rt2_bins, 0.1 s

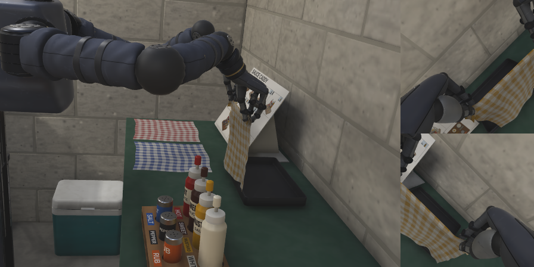R 617 -95 263, 6 2 -100, 98 21 6, 0, tips 14 37 126, 24 51 126, 4 52 127, -11 43 56, -22 42 51. L 615 108 263, 5 -2 -100, -98 20 -5, 0, tips 14 -41 126, 21 -55 127, 4 -52 127, -12 -47 122, -28 -49 109. Base. Camera 300 -1231 605, 15 93 -33, 99 -13 9

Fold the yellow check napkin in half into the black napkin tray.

0 123 124 126 128 128 128 255 128 128 128 128 128 128 128 128 128 128 128 128 128 128 128 123 123 126 128 128 128 255 128 128 128 128 128 128 128 128 128 128 128 128 128 128 128 128 128 128
